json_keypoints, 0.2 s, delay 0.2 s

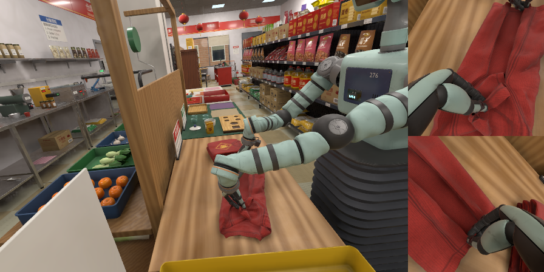R 476 -101 844, -39 9 -92, 89 -22 -40, 0, tips 14 38 102, 17 48 105, 4 44 103. L 564 147 851, -53 14 -83, -55 69 47, 0, tips 13 -32 106, 17 -44 106, 4 -42 106. Base. Camera 664 670 1333, 0 -93 -37, -99 4 -10
{"right": {"points": [523.5, -112.2, 954.2, 467.5, -99.0, 848.4, 485.2, -103.5, 840.3], "thumb": [13.7, 38.0, 102.1], "index": [17.4, 47.7, 104.8], "middle": [3.6, 44.5, 103.4]}, "left": {"points": [627.8, 130.1, 951.0, 558.4, 153.8, 855.5, 569.4, 139.9, 846.2], "thumb": [13.1, -32.2, 105.9], "index": [16.9, -44.2, 106.0], "middle": [4.4, -41.9, 106.5]}, "base": [0.0, 0.0, 0.000]}

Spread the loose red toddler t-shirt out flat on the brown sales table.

{"right": {"points": [524.0, -112.3, 955.0, 466.8, -98.3, 850.0, 484.5, -102.8, 841.7], "thumb": [13.7, 33.0, 103.1], "index": [17.4, 48.7, 103.8], "middle": [3.6, 50.5, 104.4]}, "left": {"points": [626.6, 130.4, 949.4, 555.6, 153.9, 855.0, 566.4, 140.0, 845.5], "thumb": [13.1, -37.2, 102.9], "index": [17.9, -45.2, 104.0], "middle": [3.4, -45.9, 104.5]}, "base": [0.0, -0.1, 0.000]}
